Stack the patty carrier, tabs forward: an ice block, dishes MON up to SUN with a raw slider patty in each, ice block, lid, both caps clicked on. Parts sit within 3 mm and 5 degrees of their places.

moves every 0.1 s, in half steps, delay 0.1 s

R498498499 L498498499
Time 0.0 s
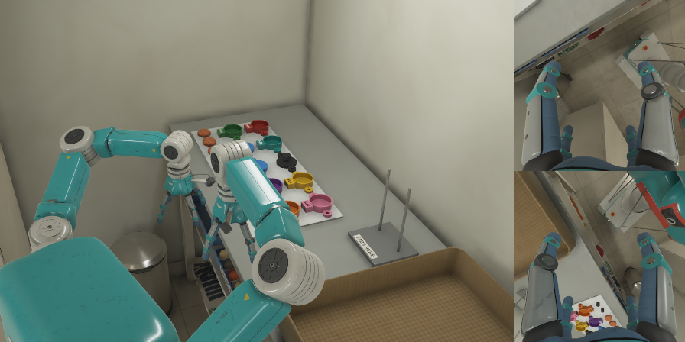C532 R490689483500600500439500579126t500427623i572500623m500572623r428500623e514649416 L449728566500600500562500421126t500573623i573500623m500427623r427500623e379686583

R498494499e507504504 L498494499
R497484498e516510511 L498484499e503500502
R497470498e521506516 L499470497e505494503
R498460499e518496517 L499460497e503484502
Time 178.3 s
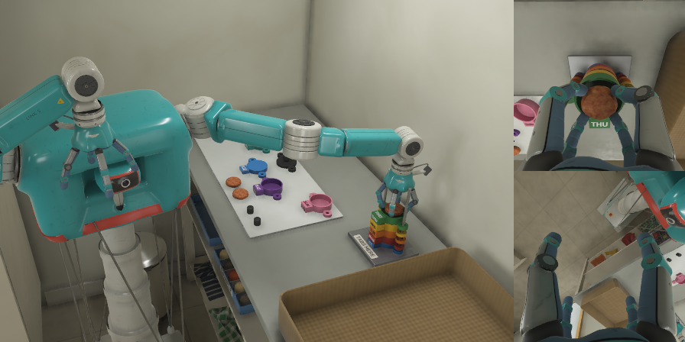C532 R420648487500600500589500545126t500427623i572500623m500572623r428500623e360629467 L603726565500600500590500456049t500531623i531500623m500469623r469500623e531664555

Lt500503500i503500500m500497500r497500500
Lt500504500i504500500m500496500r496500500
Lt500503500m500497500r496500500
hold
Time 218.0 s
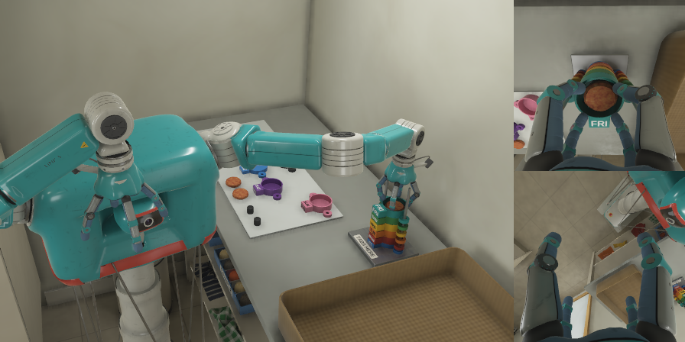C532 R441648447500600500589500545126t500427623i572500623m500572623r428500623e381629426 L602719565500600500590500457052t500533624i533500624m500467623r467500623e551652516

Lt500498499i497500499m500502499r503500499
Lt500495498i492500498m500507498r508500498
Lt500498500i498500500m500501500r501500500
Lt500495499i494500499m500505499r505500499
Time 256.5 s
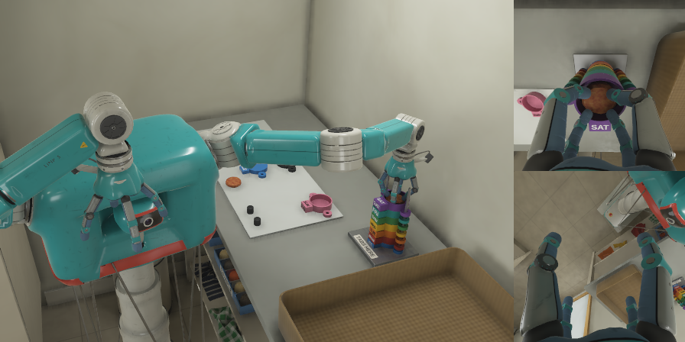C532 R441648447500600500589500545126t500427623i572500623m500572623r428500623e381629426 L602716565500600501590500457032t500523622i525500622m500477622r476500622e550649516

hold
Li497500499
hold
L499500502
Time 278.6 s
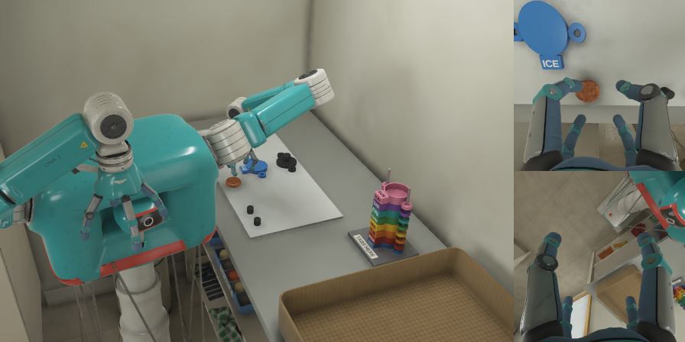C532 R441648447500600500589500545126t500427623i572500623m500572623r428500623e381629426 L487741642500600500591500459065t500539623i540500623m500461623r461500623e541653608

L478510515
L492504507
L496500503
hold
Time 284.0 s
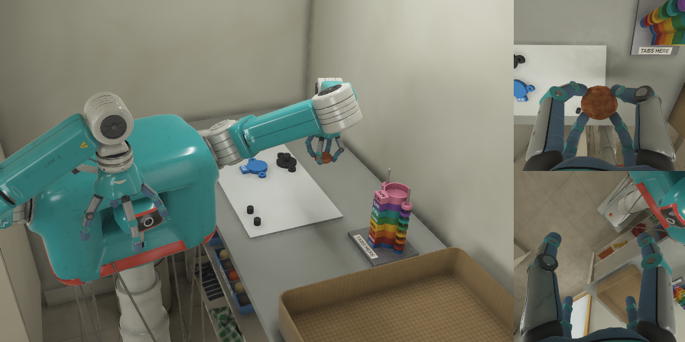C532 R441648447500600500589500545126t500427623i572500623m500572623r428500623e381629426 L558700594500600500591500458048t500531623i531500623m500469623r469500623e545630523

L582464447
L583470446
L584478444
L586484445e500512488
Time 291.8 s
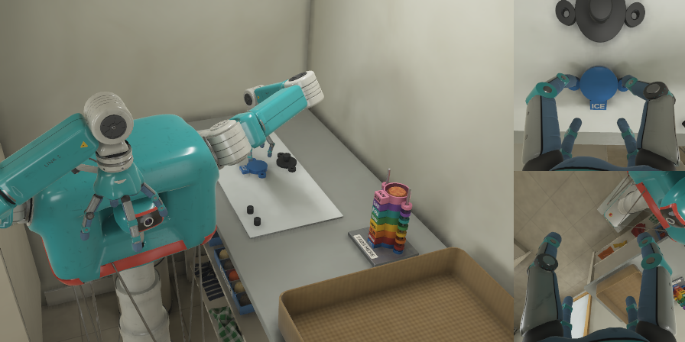C532 R441648447500600500589500545126t500427623i572500623m500572623r428500623e381629426 L504741669500600500591500459085t500549623i550500623m500451623r451500623e537656612

L501500498
hold
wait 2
L501522503500502500500
L503546504500504500500
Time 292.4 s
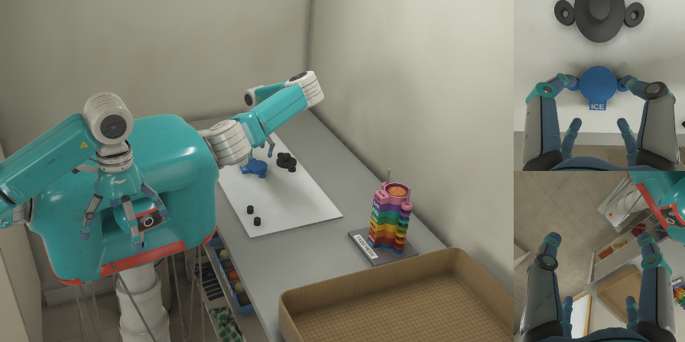C532 R441648447500600500589500545126t500427623i572500623m500572623r428500623e381629426 L504741668500600500591500459085t500549623i550500623m500451623r451500623e537657613

L503560504500504500500
L501558503500504500500
L499544502
L499524502
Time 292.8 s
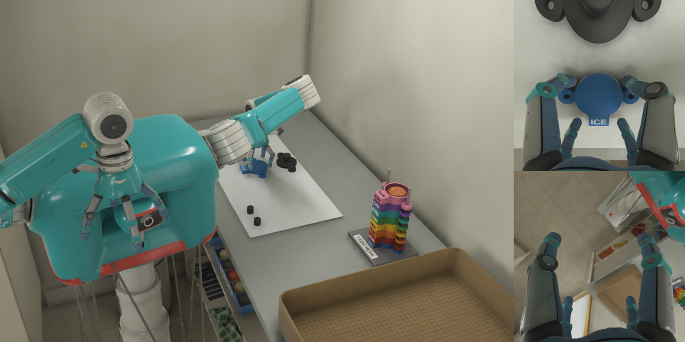C532 R441648447500600500589500545126t500427623i572500623m500572623r428500623e381629426 L504754669500600500590500457085t500549623i550500623m500451623r451500623e534662616

L502510501
L500502500
hold
Lt500495500i495500500m500504500r505500500
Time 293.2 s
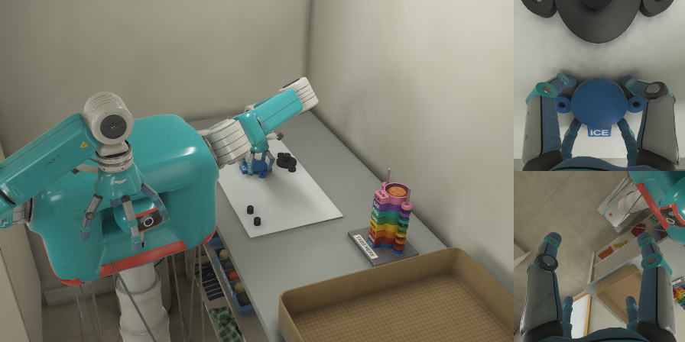C532 R441648447500600500589500545126t500427623i572500623m500572623r428500623e381629426 L505756669500600500590500457085t500549623i550500623m500451623r451500623e534663616

Lt500487500i488500500m500512500r513500500
Li488500500m500512500
Lt500498500i496500500m500504500r504500500
Lt500492499i486500498m500514498r513500498
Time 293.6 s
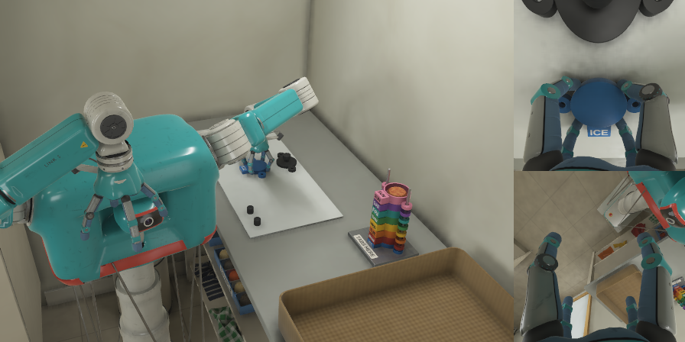C532 R441648447500600500589500545126t500427623i572500623m500572623r428500623e381629426 L505756669500600500590500457068t500540623i541500623m500459623r459500623e534663616

Lt500483495i474500493m500526493r525500493
Lt500479494i469500490m500531490r530500490
Li470500491r529500491
Lm500530491
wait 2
L500472500
L502444497
L513420484
L526412466
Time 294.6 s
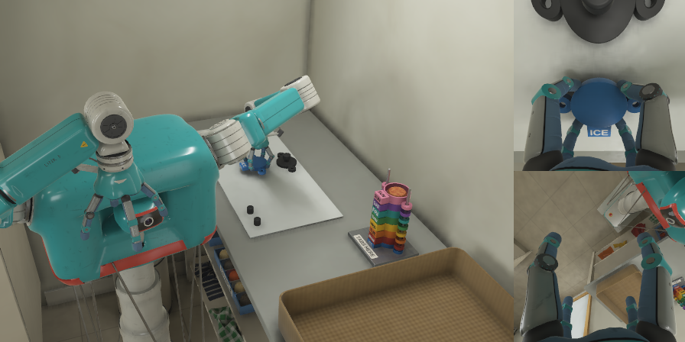C532 R441648447500600500589500545126t500427623i572500623m500572623r428500623e381629426 L505749668500600500590500457068t500540623i541500623m500459623r459500623e537658613

L544424446
L555442430
L561450424
L562452422
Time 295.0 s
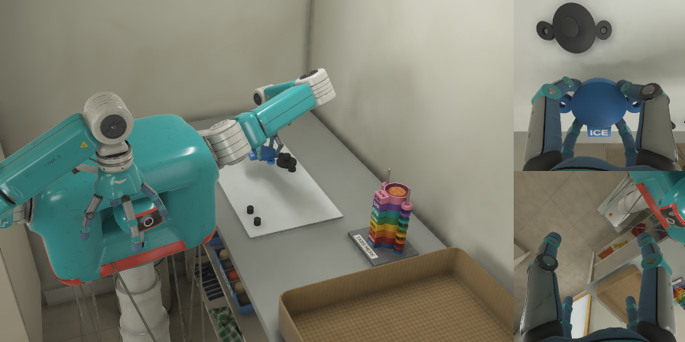C532 R441648447500600500589500545126t500427623i572500623m500572623r428500623e381629426 L515734656500600500590500456068t500540623i541500623m500459623r459500623e548647597

L562452422
L562454422
L563454423
L562454425
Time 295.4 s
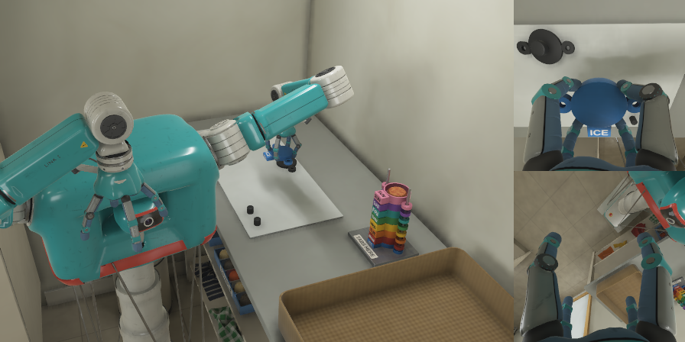C532 R441648447500600500589500545126t500427623i572500623m500572623r428500623e381629426 L529724639500600500590500456068t500540623i541500623m500459623r459500623e554638576

L561454424
L562452422
L562452422
L562452422
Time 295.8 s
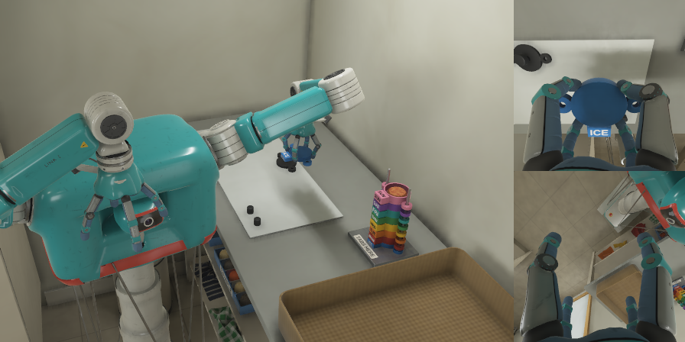C532 R441648447500600500589500545126t500427623i572500623m500572623r428500623e381629426 L543714622500600500590500456068t500540623i541500623m500459623r459500623e554632553

L561454424
L562454425
L562452425
L561452424
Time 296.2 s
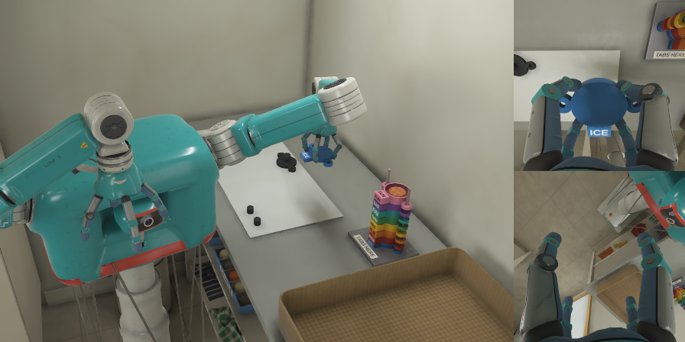C532 R441648447500600500589500545126t500427623i572500623m500572623r428500623e381629426 L554706607500600500590500457068t500540623i541500623m500459623r459500623e551630538

L562456422
L564460421499500502500e471500438
L565466420e472502448
L565474420e476508452
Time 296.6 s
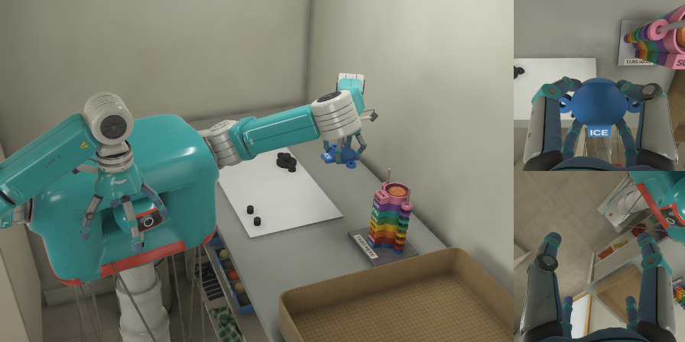C532 R441648446500600500589500545126t500427623i572500623m500572623r428500623e381629426 L568696590500600501590501456068t500540623i541500623m500459623r459500623e545631522

L565480420e480514457
L566486418e485516464
L561492424e490518474
L552496435e495516481
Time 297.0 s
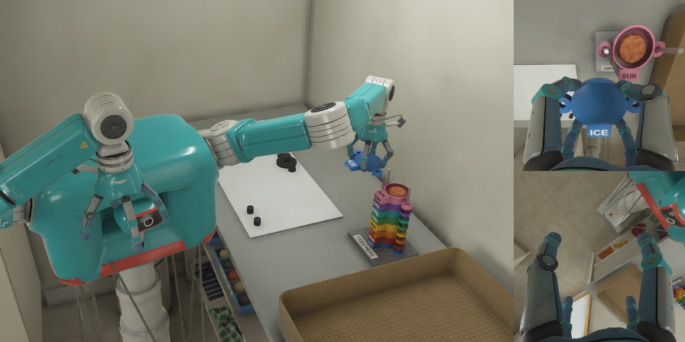C532 R441648446500600500589500545126t500427623i572500623m500572623r428500623e381629426 L583692572499600501590501456068t500540623i541500623m500459623r459500623e541634513

L534498459e499510490
L518498480
L507498492
hold
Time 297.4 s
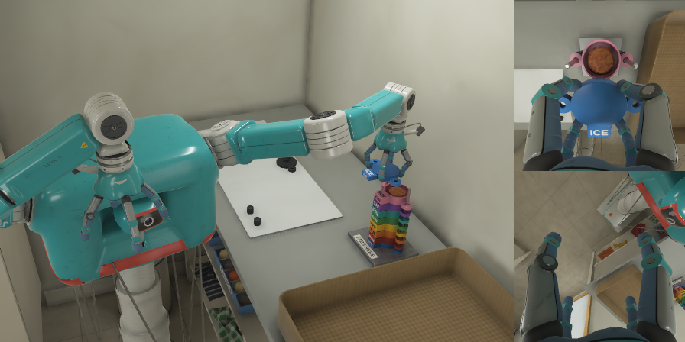C532 R441648446500600500589500545126t500427623i572500623m500572623r428500623e381629426 L591692561499600500590501457068t500540623i541500623m500459623r459500623e540636510

L500496500
hold
hold
hold
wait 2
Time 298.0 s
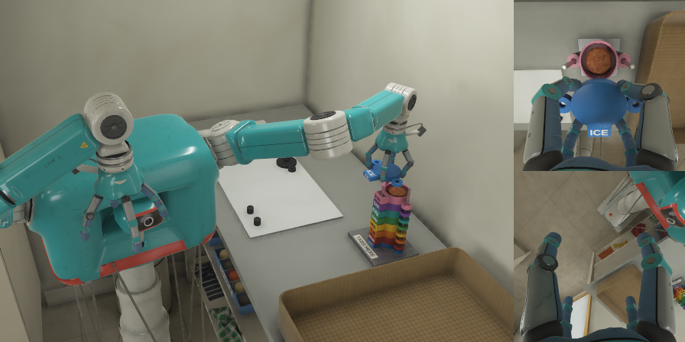C532 R441648446500600500589500545126t500427623i572500623m500572623r428500623e381629426 L591692561500600500590500457068t500540623i541500623m500459623r459500623e540636510

L498498503
hold
L498496503
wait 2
L520502509
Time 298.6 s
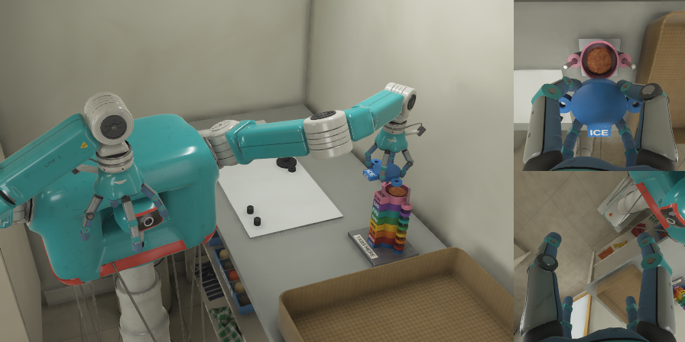C532 R441648446500600500589500545126t500427623i572500623m500572623r428500623e381629426 L591692561500600500590500457068t500540623i541500623m500459623r459500623e540636510

L543508517
L550514521
L545516518
L526516510
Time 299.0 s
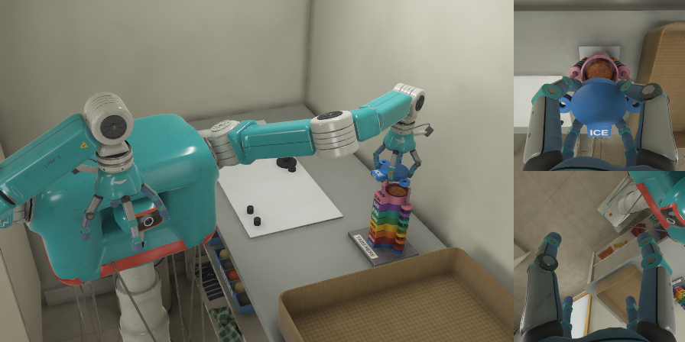C532 R441648447500600500589500545126t500427623i572500623m500572623r428500623e381629426 L600695564500600500590500457068t500540623i541500623m500459623r459500623e547640516

L509518505
L501522503e502506501
L499526502
L499534502
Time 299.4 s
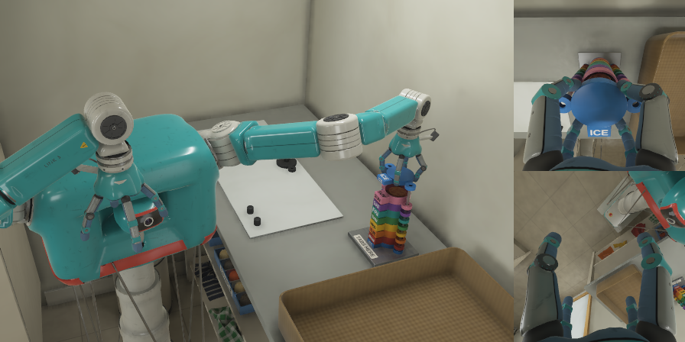C532 R441648446500600500589500545126t500427623i572500623m500572623r428500623e381629426 L602699565500600500590500456068t500540623i541500623m500459623r459500623e548642517

L499540502
L499532502
L499520502t500485496i477500494m500523494r522500494
L499508502t500495499i492500499m500508499r508500499
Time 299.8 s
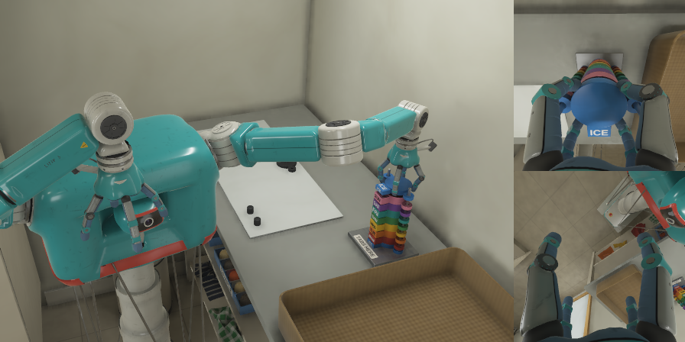C532 R441648446500600500589500545126t500427623i572500623m500572623r428500623e381629426 L602707565500600500590500456068t500540623i541500623m500458623r459500623e549646517

Lt500501500i501500500m500499500r499500500
Lt500502500i502500500m500498500r498500500
Lt500503500i503500500m500497500r497500500
Lt500504500i504500500m500496500r496500500
Lt500507500i506500500m500494500r493500500
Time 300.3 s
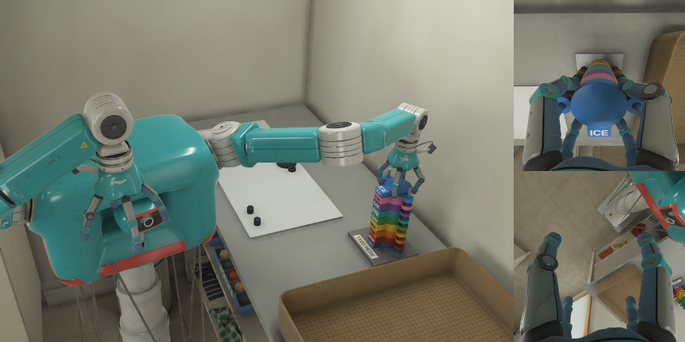C532 R441648446500600500589500545126t500427623i572500623m500572623r428500623e381629426 L602708565500600500590500457076t500544623i545500623m500455623r456500623e549646517

Lr495500500
Lm500497500
hold
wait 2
L499472502
